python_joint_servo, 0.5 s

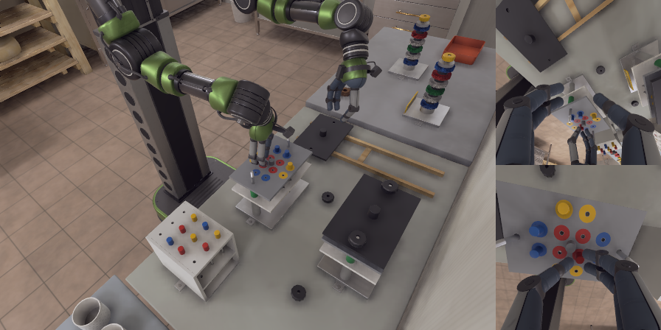R joints -4 19 73 37 -99 82, 560 -124 187, 0 -4 -100, 28 -96 4, 13, tips 0 -15 146, 12 15 147, -12 15 146. L joints -5 27 69 32 -65 148, 667 85 254, -9 -20 -98, 81 -58 4, 43, tips 0 31 145, 12 -29 147, -12 -29 146. Torso joints 825. Base. Camera 952 -577 800, -49 48 -73, 77 64 -9
right.servo_j([-0.077, 0.324, 1.272, 0.650, -1.723, 1.434])
right.gripper.move(0.013)
right.move_thumb(0.000, -0.015, 0.146)
right.move_index(0.012, 0.015, 0.147)
right.move_middle(-0.012, 0.015, 0.146)
left.servo_j([-0.091, 0.470, 1.213, 0.561, -1.141, 2.587])
left.gripper.move(0.043)
left.move_thumb(0.000, 0.031, 0.145)
left.move_index(0.012, -0.029, 0.147)
left.move_middle(-0.012, -0.029, 0.146)
torso.move(0.825)
base.move(0.000, 0.000, 0.000)

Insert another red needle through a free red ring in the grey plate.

right.servo_j([0.089, 0.324, 1.464, 0.687, -1.825, 1.611])
right.gripper.move(0.016)
right.move_thumb(0.000, -0.017, 0.146)
right.move_index(0.012, 0.016, 0.147)
left.gripper.move(0.044)
left.move_index(0.012, -0.030, 0.147)
